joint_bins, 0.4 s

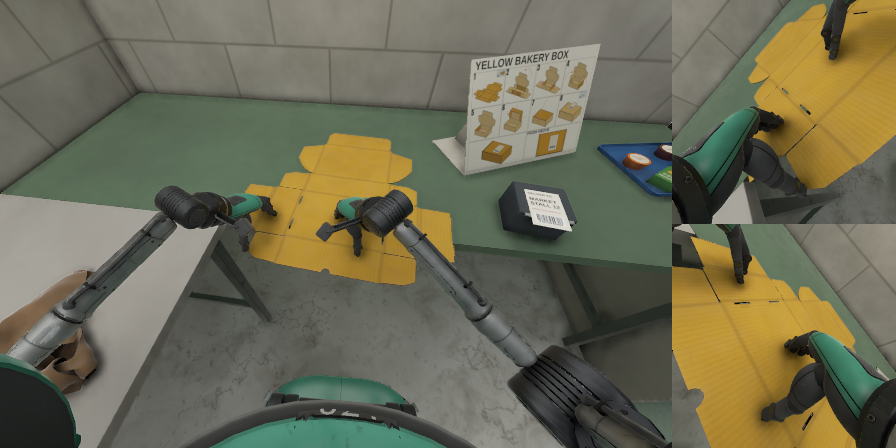R joints 27 16 -42 107 12 -73 23, 479 5 14, 4 2 -100, 90 42 4, 96, tips 15 -12 122, 21 106 124, 5 105 125, -13 107 122, -28 104 102. L joints 10 45 -16 116 38 -61 10, 476 227 14, 4 -1 -100, -94 35 -4, 96, tips 15 12 123, 21 -106 124, 4 -106 125, -13 -107 122, -28 -104 102. Torso joints 258. Base. Head 4 46. Camera 125 5 504, 61 5 -79, 7 -100 -1

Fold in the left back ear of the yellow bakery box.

128 131 127 130 137 130 120 255 127 130 128 128 128 128 127 129 128 128 128 128 128 128 128 115 130 134 140 116 127 143 236 128 128 128 128 128 128 128 128 128 128 128 128 128 128 128 128 128 128 128 128 128
